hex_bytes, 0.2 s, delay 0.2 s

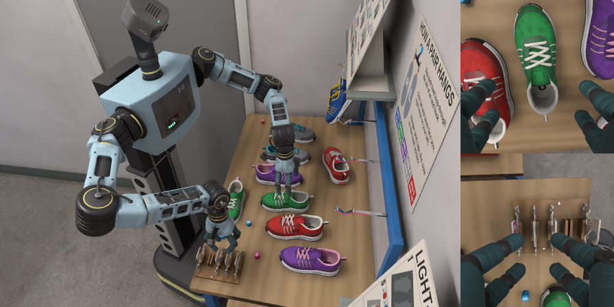R -128 912 573, -2 100 -8, -97 0 26, 26, tips 19 -21 131, 19 21 131, -19 21 131, -19 -21 131. L 106 912 814, 6 100 -3, 38 1 93, 85, tips 18 51 131, 19 -50 131, -19 -50 131, -19 50 131. Base. Camera 1835, -8 67 73, 99 12 0

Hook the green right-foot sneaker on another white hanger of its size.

7FF804808800800800C4A8008008008008008008008008008008008007FD7F68107FC8017C93D5800800800800800800800800800800800800800800800
